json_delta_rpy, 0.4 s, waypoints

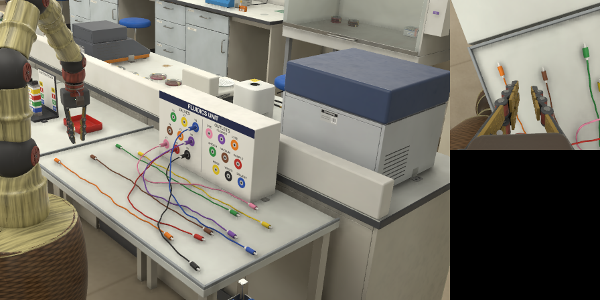R 409 362 110, 2 6 -100, 97 -24 1, 24. Base. Camera -499 -1369 889, 63 67 -39, 74 -67 4

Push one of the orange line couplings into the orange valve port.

{"arm": {"position": {"x": -55.7, "y": 42.8, "z": -54.0}, "rotation": {"roll": -0.3, "pitch": 0.7, "yaw": 14.1}, "grip": 0.44}, "base": {"forward": 0.4, "left": -0.2, "turn_left": 0.0}}
